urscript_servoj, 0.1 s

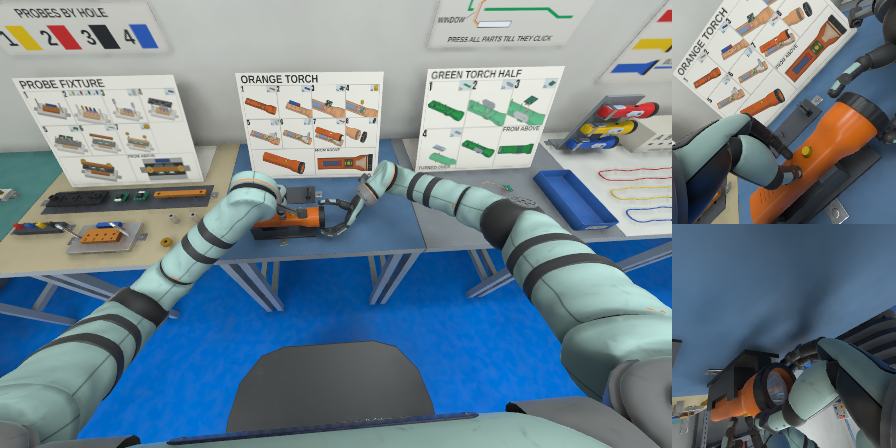R joints 66 33 -71 60 -64 84 -76, 496 2 853, 0 100 -1, -68 -1 -73, 62, tips 12 1 104, 18 76 105, 3 76 105. L joints 41 27 -34 114 55 -120 91, 495 102 884, 2 0 -100, -100 0 -2, 4, tips 13 -27 104, 13 -51 105, 6 -37 62. Torso joints 237. Base. Head -4 48. Camera 134 -6 1350, 56 -4 -83, -7 -100 1
servoj([1.1502, 0.5776, -1.2331, 1.0443, -1.1239, 1.4688, -1.3314]) # right
rq_move(59) # right
set_thumb([0.012, 0.001, 0.104]) # right
set_index([0.018, 0.076, 0.105]) # right
set_middle([0.003, 0.076, 0.105]) # right
servoj([0.7182, 0.4641, -0.5964, 1.9964, 0.9611, -2.0859, 1.5894]) # left
rq_move(242) # left
set_thumb([0.013, -0.027, 0.104]) # left
set_index([0.013, -0.051, 0.105]) # left
set_middle([0.006, -0.037, 0.062]) # left
set_torso([0.237])
set_base([0.000, 0.000, 0.0000])
set_head([-0.0662, 0.8442])

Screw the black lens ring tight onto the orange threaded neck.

servoj([1.0672, 0.7028, -1.1662, 1.3652, -1.2890, 1.0456, -1.3189]) # right
rq_move(48) # right
set_index([0.018, 0.078, 0.105]) # right
set_middle([0.003, 0.079, 0.105]) # right
servoj([0.7111, 0.4664, -0.6103, 1.9711, 0.9489, -2.0553, 1.5732]) # left
rq_move(254) # left
set_thumb([0.015, -0.042, 0.100]) # left
set_index([0.013, -0.048, 0.105]) # left
set_middle([0.006, -0.037, 0.061]) # left
set_torso([0.235])
set_base([0.000, 0.000, -0.0001])
